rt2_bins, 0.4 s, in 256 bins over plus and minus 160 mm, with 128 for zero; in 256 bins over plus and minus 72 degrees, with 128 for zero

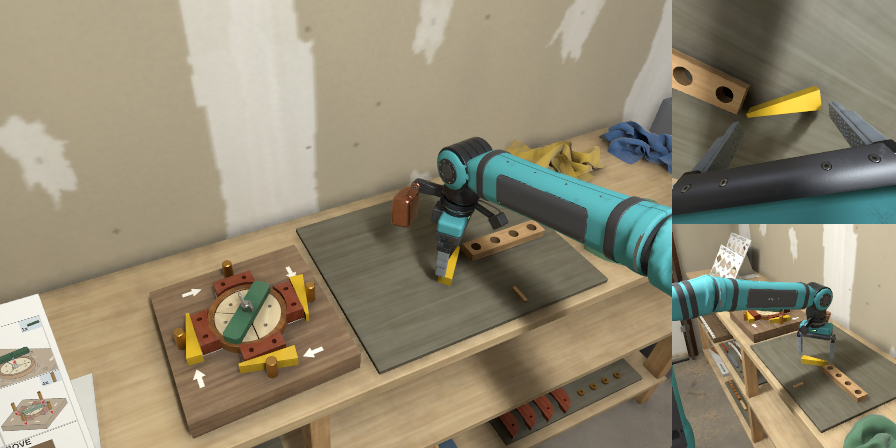R 555 217 918, 0 0 -100, -85 53 0, 110. Camera -212 538 1710, 74 -8 -67, -11 -99 -1

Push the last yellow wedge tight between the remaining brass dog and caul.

0 128 128 113 128 128 128 1
